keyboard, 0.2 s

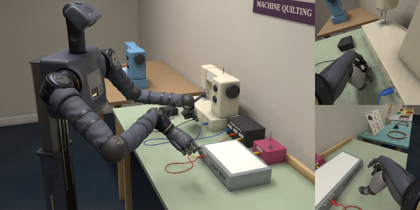R 149 734 1371, 52 79 33, 53 0 -85, 48, tips 15 4 124, 15 89 125, 6 43 74, -10 40 66, -21 39 59. L 217 861 1964, 41 90 14, 32 0 -95, 1, tips 18 -35 106, 19 -56 108, 7 -45 62, -10 -43 56, -22 -42 51. Base. Camera 894, 0 36 93, 100 1 0

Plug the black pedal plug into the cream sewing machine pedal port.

L> d8 f1 w4 j1 x1
